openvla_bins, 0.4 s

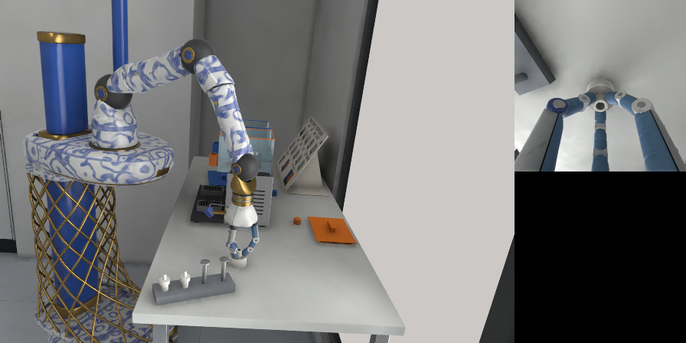R -54 225 1148, -9 94 32, 47 -24 85, 18, tips 0 -16 148, 15 9 147, -15 9 147. Base. Camera 1349, 9 -94 -32

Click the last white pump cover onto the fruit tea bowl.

128 128 128 128 128 128 1 128 142 120 112 118 116 144 119 116 128 128 128
